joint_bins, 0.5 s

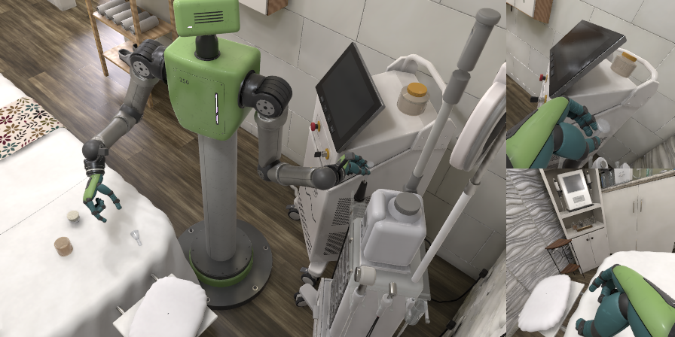R joints -8 26 -2 122 47 -55 40, 462 -161 908, 13 75 -65, 99 -17 0, 32, tips 15 14 124, 15 79 125, 6 43 74, -10 40 67, -22 39 60. L joints -5 -1 61 134 -74 -113 126, -9 564 1008, -42 77 -48, 87 48 2, 7, tips 15 -36 125, 23 -59 125, 6 -57 126, -10 -41 57, -22 -41 52. Camera 1103 603 2124, -63 -26 -74, -41 91 4

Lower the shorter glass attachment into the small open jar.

64 90 141 150 58 156 143 87 128 128 128 128 128 128 128 128 128 128 128 128 128 128 128 126 125 119 132 122 122 129 59 128 133 128 128 124 128 128 122 128 128 129 134 128 129 133
